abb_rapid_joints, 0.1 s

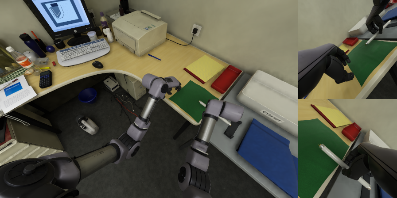R joints 40 -17 69 -22 -73 13, 682 -141 51, 0 0 -100, 99 -12 0, 11, tips 15 32 124, 22 60 125, 5 57 125, -12 56 121, -30 54 110. L joints 30 -9 96 16 -78 -26, 647 130 102, 25 -15 -96, -82 50 -30, 32, tips 15 -23 124, 23 -70 125, 5 -70 125, -13 -71 122, -33 -71 109. Torso joints 388. Base. Camera 217 38 676, 44 29 -85, 55 -84 0
T_ROB_R: MoveAbsJ [39.6,-16.7,68.6,-21.7,-72.8,13.0], vmax, fine, tool0;
T_ROB_R: g_MoveTo 11.5;
T_ROB_R: Set_thumb [15.1,32.0,124.2];
T_ROB_R: Set_index [21.6,59.6,125.0];
T_ROB_R: Set_middle [5.0,57.3,125.4];
T_ROB_R: Set_ring [-11.5,55.7,121.2];
T_ROB_R: Set_little [-29.6,54.5,109.6];
T_ROB_L: MoveAbsJ [30.3,-9.5,95.9,16.2,-77.9,-26.4], vmax, fine, tool0;
T_ROB_L: g_MoveTo 31.9;
T_ROB_L: Set_thumb [14.9,-23.3,124.2];
T_ROB_L: Set_index [22.5,-70.2,125.5];
T_ROB_L: Set_middle [5.0,-70.2,125.1];
T_ROB_L: Set_ring [-12.9,-70.9,121.7];
T_ROB_L: Set_little [-33.2,-71.3,109.5];
Set_torso [387.8];
Set_base [0.0,0.0,0.0];

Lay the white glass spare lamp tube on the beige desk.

T_ROB_R: MoveAbsJ [39.6,-16.7,68.6,-21.7,-72.8,12.9], vmax, fine, tool0;
T_ROB_R: g_MoveTo 0.0;
T_ROB_R: Set_thumb [16.1,45.0,120.2];
T_ROB_R: Set_index [20.7,53.7,122.9];
T_ROB_R: Set_middle [5.0,51.4,122.5];
T_ROB_R: Set_ring [-11.5,54.4,121.2];
T_ROB_R: Set_little [-29.8,54.4,109.6];
T_ROB_L: MoveAbsJ [30.3,-9.6,95.9,16.2,-77.9,-26.4], vmax, fine, tool0;
T_ROB_L: g_MoveTo 32.1;
T_ROB_L: Set_thumb [14.8,-23.1,124.3];
T_ROB_L: Set_index [22.2,-70.4,125.5];
T_ROB_L: Set_middle [5.0,-70.3,124.8];
T_ROB_L: Set_ring [-13.3,-70.2,121.8];
T_ROB_L: Set_little [-33.3,-71.1,109.4];
Set_base [0.8,57.9,-0.3];
